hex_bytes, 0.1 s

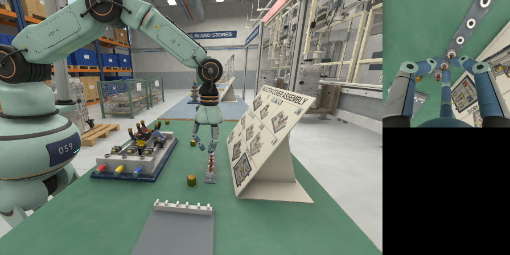R 54 248 571, -2 100 -1, 98 1 -17, 20, tips 0 -18 146, 15 9 147, -16 9 147. Base. Camera 1120, 0 29 96, 100 2 0

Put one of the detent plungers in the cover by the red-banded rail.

80381E802800800800DC7800800800800800800800800800800800800
